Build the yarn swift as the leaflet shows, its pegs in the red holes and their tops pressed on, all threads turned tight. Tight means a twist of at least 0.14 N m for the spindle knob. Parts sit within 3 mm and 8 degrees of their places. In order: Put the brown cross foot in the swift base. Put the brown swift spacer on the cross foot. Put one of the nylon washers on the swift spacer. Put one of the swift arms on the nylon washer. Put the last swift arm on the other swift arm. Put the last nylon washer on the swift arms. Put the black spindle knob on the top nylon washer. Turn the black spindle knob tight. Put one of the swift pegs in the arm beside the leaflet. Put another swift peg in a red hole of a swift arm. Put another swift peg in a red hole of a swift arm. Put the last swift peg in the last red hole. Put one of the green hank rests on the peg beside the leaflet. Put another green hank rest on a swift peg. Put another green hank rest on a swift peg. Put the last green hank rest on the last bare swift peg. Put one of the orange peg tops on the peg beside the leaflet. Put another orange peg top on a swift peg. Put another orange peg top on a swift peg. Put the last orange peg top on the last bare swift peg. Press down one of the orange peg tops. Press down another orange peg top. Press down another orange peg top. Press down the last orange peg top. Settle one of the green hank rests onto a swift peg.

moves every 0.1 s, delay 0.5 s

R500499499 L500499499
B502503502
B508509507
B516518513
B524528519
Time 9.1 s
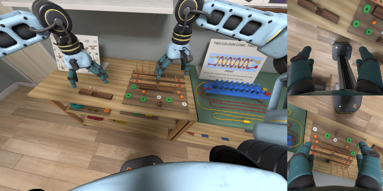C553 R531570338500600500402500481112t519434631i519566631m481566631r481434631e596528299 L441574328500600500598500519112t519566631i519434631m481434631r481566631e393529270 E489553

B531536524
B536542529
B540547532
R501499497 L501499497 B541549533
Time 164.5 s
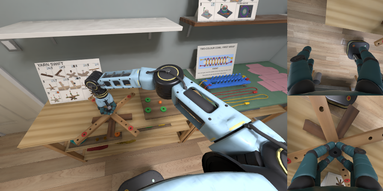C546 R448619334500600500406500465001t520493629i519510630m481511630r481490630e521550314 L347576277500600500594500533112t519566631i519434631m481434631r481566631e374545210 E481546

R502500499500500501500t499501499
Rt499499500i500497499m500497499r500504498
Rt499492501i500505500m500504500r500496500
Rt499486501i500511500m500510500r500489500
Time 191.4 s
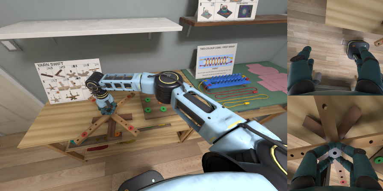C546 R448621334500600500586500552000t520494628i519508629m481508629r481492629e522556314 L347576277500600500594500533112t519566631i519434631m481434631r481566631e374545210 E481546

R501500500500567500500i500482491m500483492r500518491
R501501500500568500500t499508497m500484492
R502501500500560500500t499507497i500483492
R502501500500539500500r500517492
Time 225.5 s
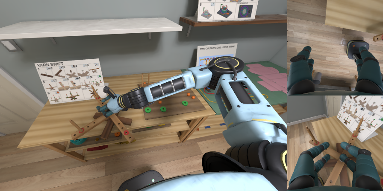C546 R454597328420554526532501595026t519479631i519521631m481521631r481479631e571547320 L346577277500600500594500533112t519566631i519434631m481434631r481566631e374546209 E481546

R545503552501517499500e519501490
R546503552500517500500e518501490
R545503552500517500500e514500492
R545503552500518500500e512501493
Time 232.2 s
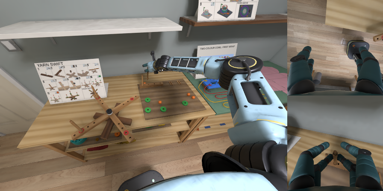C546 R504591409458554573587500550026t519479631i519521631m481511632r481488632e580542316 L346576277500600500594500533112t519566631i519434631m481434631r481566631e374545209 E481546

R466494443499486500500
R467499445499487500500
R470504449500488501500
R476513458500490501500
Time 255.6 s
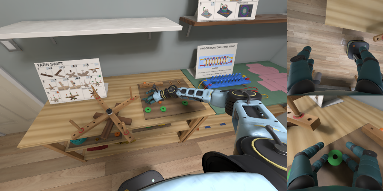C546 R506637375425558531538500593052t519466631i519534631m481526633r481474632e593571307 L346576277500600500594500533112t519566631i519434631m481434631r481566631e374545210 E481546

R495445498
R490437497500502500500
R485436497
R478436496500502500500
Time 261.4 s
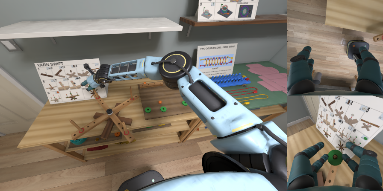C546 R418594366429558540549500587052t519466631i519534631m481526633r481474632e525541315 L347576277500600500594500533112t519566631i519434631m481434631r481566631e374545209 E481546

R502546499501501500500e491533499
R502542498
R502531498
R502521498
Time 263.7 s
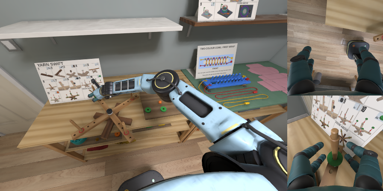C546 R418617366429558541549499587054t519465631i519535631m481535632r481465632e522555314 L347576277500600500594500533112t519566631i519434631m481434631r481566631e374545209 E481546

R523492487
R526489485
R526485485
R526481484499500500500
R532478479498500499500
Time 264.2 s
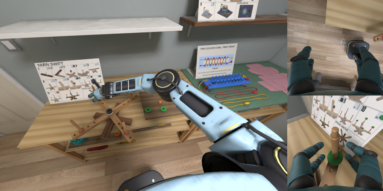C546 R420617365430558541550499587054t519465631i519535631m481535631r481465631e525554315 L347576277500600500594500533112t519566631i519434631m481434631r481566631e375545209 E481546

R541477473498501498500
R549481466498502497500e548478505
R554487462497502496500e549482502
R556496461497502496500e547487499
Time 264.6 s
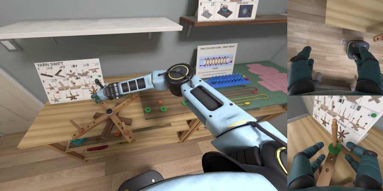C546 R428613360430558541550499587054t519465631i519535631m481534631r481465631e536551320 L347576277500600500594500533112t519566631i519434631m481434631r481566631e374545209 E481546

R558502462497502496500e549496497
R561506468497503496500e551499494
R564507477497503496500e553498490
R566508489497503496500
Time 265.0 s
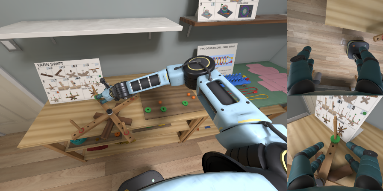C546 R445606349432561541552499586054t519465631i519535631m481534631r481465631e552545322 L347576277500600500594500533112t519566631i519434631m481434631r481566631e374545210 E481546

R567508500496503496500
R566509511496503495500
R564509520496502496500e551503473
R562513525497502496500e546510472
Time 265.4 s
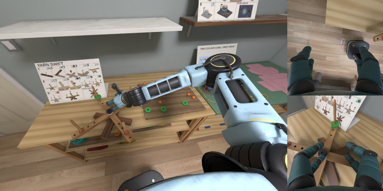C546 R462607339436564542554500584054t519465631i519535631m481534631r481465631e569545320 L346576277500600500594500533112t519566631i519434631m481434631r481566631e374545210 E481546

R559518528497503496500e541513473
R551528525497503496500e528515480
R541535520e517518487
R528538513499502497500e507517495
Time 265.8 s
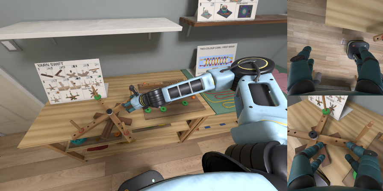C546 R484610342440568541557500582054t519465631i519535631m481534631r481465631e588544313 L346576277500600500594500533112t519566631i519434631m481434631r481566631e374545210 E481546

R517536507e501516500 Le500501501
R508528502499501499500
R504520500
R502511499
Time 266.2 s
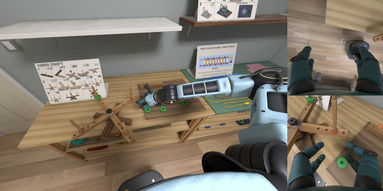C546 R501618350443572540559501581054t519465631i519535631m481534631r481465631e599549305 L346576277500600500594500533112t519566631i519434631m481434631r481566631e374545210 E481546

hold
hold
hold
hold
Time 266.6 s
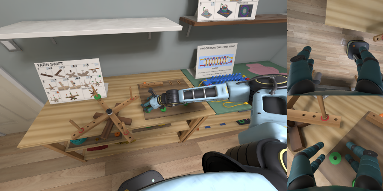C546 R505628352445573540560501580054t519465631i519535631m481534631r481465631e599553305 L346576277500600500594500533112t519566631i519434631m481434631r481566631e374545210 E481546

hold
R500500500
hold
R500499500
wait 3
R501509499501500500500t500501500i500498500m500498500r500502500
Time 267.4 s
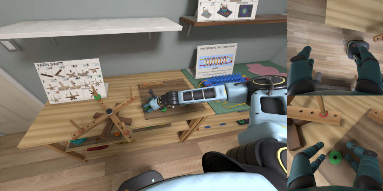C546 R505630352445573540560501580054t519465631i519535631m481534631r481465631e599554305 L346576277500600500594500533112t519566631i519434631m481434631r481566631e374545210 E481546

R501518499i500499500m500499500r500501500
R501523499
R500520499m500501500
R501513499
R501506499
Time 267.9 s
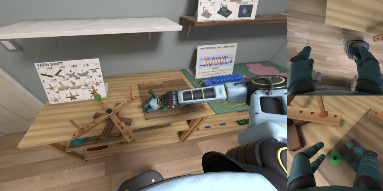C546 R505630352445573540560501580054t519465631i519535631m481534631r481465631e599554305 L346576277500600500594500533112t519566631i519434631m481434631r481566631e374545210 E481546

R501502499
hold
hold
Rm500501500r500507500
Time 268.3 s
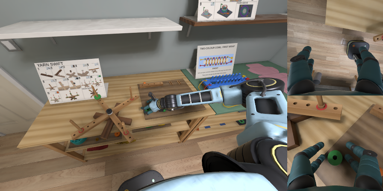C546 R505637352445573541560500580052t519466631i519534631m481534631r481466631e597558306 L346576277500600500594500533112t519566631i519434631m481434631r481566631e374545210 E481546

Rm500488500r500512500
hold
Rr500508500
Rr500508499
Rr500511499
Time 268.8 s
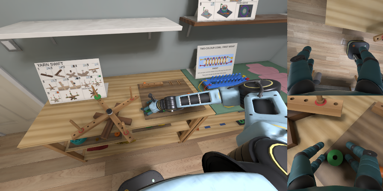C546 R505638352445573541560500580052t519466631i519534631m481534631r481466631e597559306 L346576277500600500594500533112t519566631i519434631m481434631r481566631e374545210 E481546

Rr500513498
Rr500514497
Rr500514496
hold
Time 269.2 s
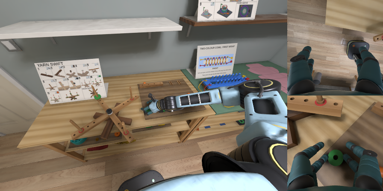C546 R505638352445573541560500580052t519466631i519534631m481529632r481476632e597558307 L346576277500600500594500533112t519566631i519434631m481434631r481566631e374545210 E481546

Rr500512496
Rr500510497
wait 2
R501493500
R501485500
R500473500r500500499
R499463498
R496450497501498500500e507476495 Le500500501
R492440495500497500500r500504498
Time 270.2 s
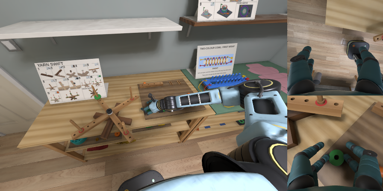C546 R505638352445573541560500580052t519466631i519534631m481530632r481477632e597558307 L346576277500600500594500533112t519566631i519434631m481434631r481566631e374545210 E481546

R485435492500495500500r500508497
R477435487500495500500r500511497
R467441482500495500500
R459448477500495500500e478475515
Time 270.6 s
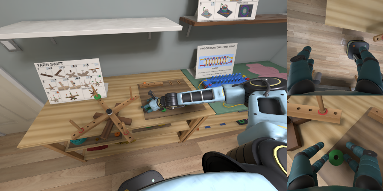C546 R505628352445573541560500580052t519466631i519534631m481528632r481474632e600553304 L346576277500600500594500533112t519566631i519434631m481434631r481566631e374545210 E481546

R450459473500495500500e465475522
R444469470500495500500e457476525
R441477469500495500500e451479525
R440481468500495501500e446483523
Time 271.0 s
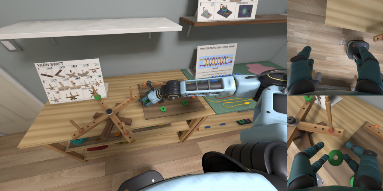C546 R499608350444573539556499583052t519466631i519534631m481528632r481475631e599545304 L346576277500600500594500533112t519566631i519434631m481434631r481566631e374546210 E481546

R440482467500495501500e443484519
R439482466500495501500e441485515
R439482466500495501500e440487511
R439482467500495501500e439488506
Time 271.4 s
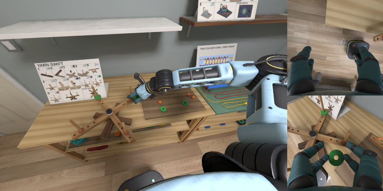C546 R482594341442573536551499586052t519466631i519534631m481529632r481476630e586537312 L346576277500600500594500533112t519566631i519434631m481434631r481566631e374546210 E481546

R439482467500495501500e439488501
R440484467500495501500
R440487468500495501500
R442492469500495501500
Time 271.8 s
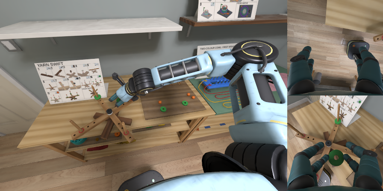C546 R459587329440573532546499589052t519466631i519534631m481529632r481476630e567531318 L346576277500600500594500533112t519566631i519434631m481434631r481566631e374546210 E481546

R452501474500496501500
R464510480
R480516488
R491518495
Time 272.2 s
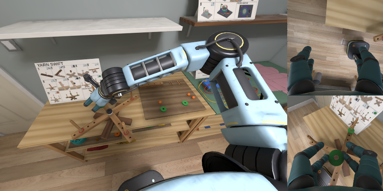C546 R441583319439574529542499591052t519466631i519534631m481529632r481476630e546528318 L346576277500600500594500533112t519566631i519434631m481434631r481566631e374546210 E481546

R498513499
hold
hold
R502500499
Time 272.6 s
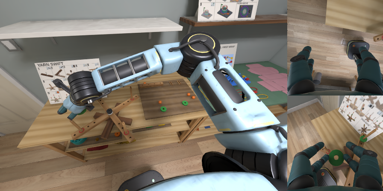C546 R425584311438574526538500593052t519466631i519534631m481529632r481476630e532530315 L347576277500600500594500533112t519566631i519434631m481434631r481566631e375546210 E481546

R502500499
hold
hold
hold
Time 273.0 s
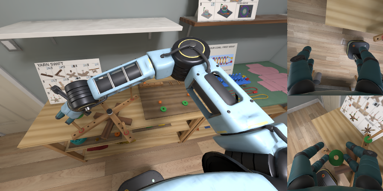C546 R423588310437573526538500593052t519466631i519534631m481529632r481476630e530532315 L347576277500600500594500533112t519566631i519434631m481434631r481566631e374546210 E481546

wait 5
R495499496
R489499493
R484499490
R482499489
R482499489
R485500490
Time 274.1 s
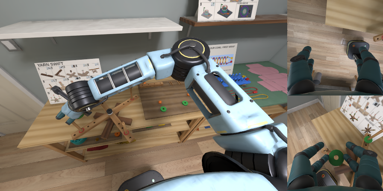C546 R423588310437573526538500593052t519466631i519534631m481529632r481476630e530532315 L347576277500600500594500533112t519566631i519434631m481434631r481566631e374546210 E481546

R490503493
R496506496
R500509499
R501511500
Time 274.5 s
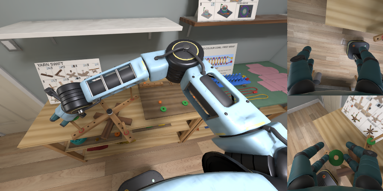C546 R417588307437574526538500593052t519466631i519534631m481529632r481476630e524533312 L347576277500600500594500533112t519566631i519434631m481434631r481566631e374546210 E481546

R502512499
R502512499
R502508499
Re499499499
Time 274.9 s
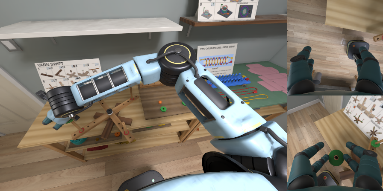C546 R414589305437573526538500593052t519466631i519534631m481529632r481476630e521534311 L347576277500600500594500533112t519566631i519434631m481434631r481566631e374546210 E481546

hold
hold
hold
R501509499
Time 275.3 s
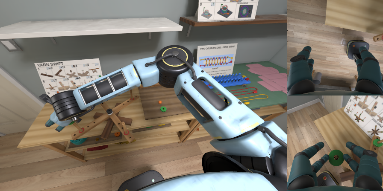C546 R414594306437573526538500593052t519466631i519534631m481529632r481476630e521536311 L347576277500600500594500533112t519566631i519434631m481434631r481566631e374546210 E481546

R501520500
R501534500
R501544499
R501546499
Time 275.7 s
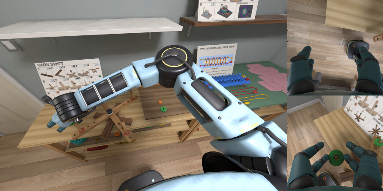C546 R414594306437573526538500593052t519466631i519534631m481529632r481476630e520535311 L347576277500600500594500533112t519566631i519434631m481434631r481566631e374546210 E481546

R502543499
R502533499
R502523499
R502512499
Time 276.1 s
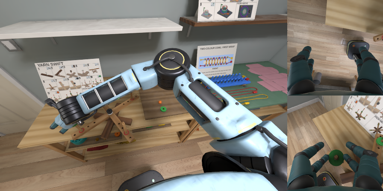C546 R413602306437573526538500593052t519466631i519534631m481529632r481476630e519540311 L347576277500600500594500533112t519566631i519434631m481434631r481566631e374546210 E481546

hold
hold
hold
hold
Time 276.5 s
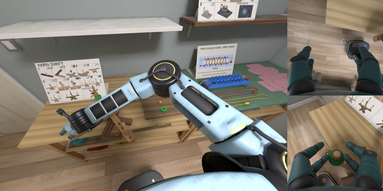C546 R413616306437573526538500593052t519466631i519534631m481529632r481476630e517548311 L347576277500600500594500533112t519566631i519434631m481434631r481566631e374546210 E481546

R498499503
R496499506
R494499508
R493499509
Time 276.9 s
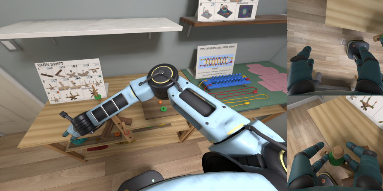C546 R414618306437573526538500593052t519466631i519534631m481529632r481476630e517548311 L347576277500600500594500533112t519566631i519434631m481434631r481566631e374546210 E481546

R493499509
R495499508
R497499506
hold
hold
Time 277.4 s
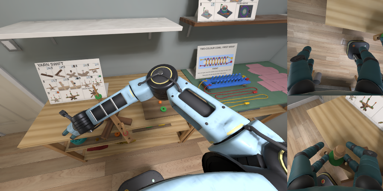C546 R412618308437573526538500593052t519466631i519534631m481529632r481476630e516549311 L347576277500600500594500533112t519566631i519434631m481434631r481566631e374546210 E481546

hold
hold
Rm500496499r500501500
Rm500499500r500499500
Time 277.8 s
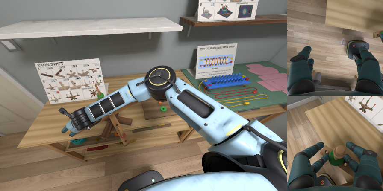C546 R410618310437573526538500593052t519466631i519534631m481529632r481476630e515550310 L347576277500600500594500533112t519566631i519434631m481434631r481566631e374546210 E481546

R502499499t500498500i500502500m500502500r500498500
Rt500499500i500501500m500503500r500498500
hold
Rt500501500m500503500r500498500
Rm500504499r500493500
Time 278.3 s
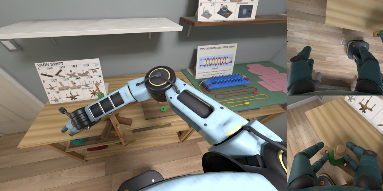C546 R410618311437573526538500593052t519466631i519534631m481529632r481476631e515550310 L347576277500600500594500533112t519566631i519434631m481434631r481566631e374546210 E481546

Rr500493500
Rm500502499r500494500
hold
hold
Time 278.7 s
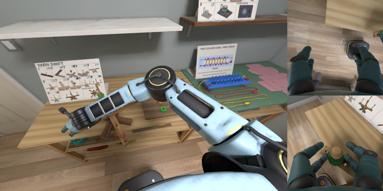C546 R410618311437573526538500593054t519465631i519535631m481532632r481473631e515550310 L347576277500600500594500533112t519566631i519434631m481434631r481566631e374546210 E481546

R510497496m500499500
R518494492
R525491490
R528489489e517485509
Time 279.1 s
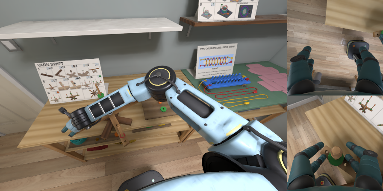C546 R410618311437573526538500593053t519466631i519535631m481535631r481467631e515550310 L347576277500600500594500533112t519566631i519434631m481434631r481566631e374546210 E481546

R529485491500501500500
R532481494500504500500
R540477499500511500500
R550476504500517499500
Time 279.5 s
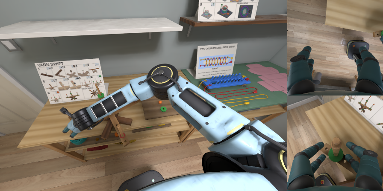C546 R414616309437573526538500593053t519466631i519535631m481535631r481466631e518548312 L347576277500600500594500533112t519566631i519434631m481434631r481566631e375546210 E481546

R558477510500522499500
R562480514500524499500
R563484518500525499500e534485506
R563487520500525499500e535486505
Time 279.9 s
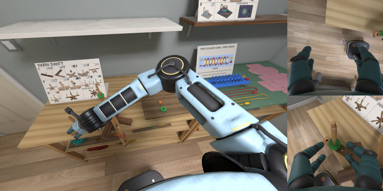C546 R424611307438573529542500591053t519466631i519535631m481534631r481466631e526542315 L347576277500600500594500533112t519566631i519434631m481434631r481566631e374546210 E481546

R563489522500526499500e534487503
R563490524500526499500
R563492525500526499500
R564494526500526499500
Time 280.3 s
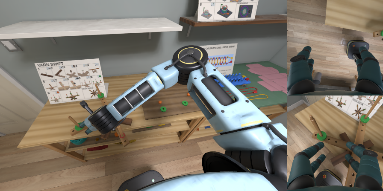C546 R446603312449573545566500575053t519466631i519535631m481534631r481466631e538536319 L347576277500600500594500533112t519566631i519434631m481434631r481566631e374546210 E481546

R564496526500526499500
R564496526501526499500
R564498526501526499500e539499495
R564499526500526499500e539500493
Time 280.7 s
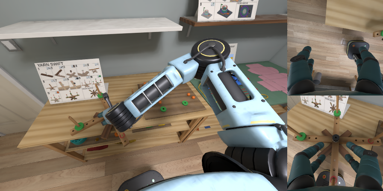C546 R465600319461573556583501556053t519466631i519535631m481534631r481466631e551533320 L347576277500600500594500533112t519566631i519434631m481434631r481566631e374546210 E481546

R564501526500526499500e539502491
R564502527500526499500e540506490
R564504527500526499500e539507488
R564505527500526499500e538507486
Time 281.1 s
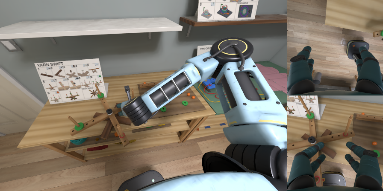C546 R486599328479573565595501530053t519466631i519535631m481534631r481466631e565533319 L346576277500600500594500533112t519566631i519434631m481434631r481566631e374546210 E481546

R564507526500526499500
R564508526500526499500
R564509526500526499500
R564510526500526499500
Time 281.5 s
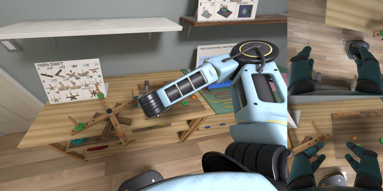C546 R510600339501573568600501498053t519466631i519535631m481534631r481466631e579534315 L346576277500600500594500533112t519566631i519434631m481434631r481566631e374546210 E481546

R564512526500526499500
R564514527501526500500
R564516527501525499500
R564518527500525499500
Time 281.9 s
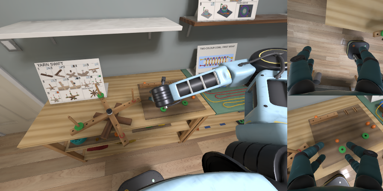C546 R528601347518573565596501472053t519466631i519535631m481534631r481466631e591538310 L346576277500600500594500533112t519566631i519434631m481434631r481566631e374546210 E481546

R563521526500525499500
R561525525500526500500
R557531524501525500500
R552537522501523499500e496515506
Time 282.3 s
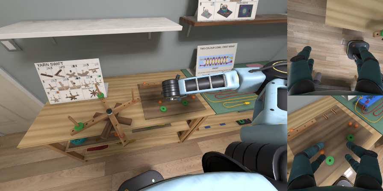C546 R549606356536573557584501446053t519466631i519535631m481534631r481466631e600543304 L346576277500600500594500533112t519566631i519434631m481434631r481566631e374546210 E481546

R540539516500517499500
R526538510500511500500
R514530504
R506522500501502500500
